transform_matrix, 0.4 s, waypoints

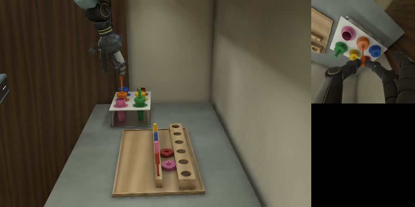R 658 206 226, 28 10 -95, -33 95 0, 8, tips 0 -17 176, 30 95 176, 0 15 178, -30 94 176. Camera 508 -1234 570, 20 92 -33, 98 -22 -2
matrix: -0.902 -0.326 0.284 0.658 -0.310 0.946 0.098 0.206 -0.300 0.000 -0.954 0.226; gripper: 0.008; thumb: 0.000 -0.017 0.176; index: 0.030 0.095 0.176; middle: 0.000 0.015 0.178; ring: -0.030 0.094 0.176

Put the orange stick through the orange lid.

matrix: -0.902 -0.326 0.284 0.657 -0.310 0.946 0.098 0.205 -0.300 0.000 -0.954 0.193; gripper: 0.000; thumb: 0.000 -0.010 0.173; middle: 0.000 0.003 0.173
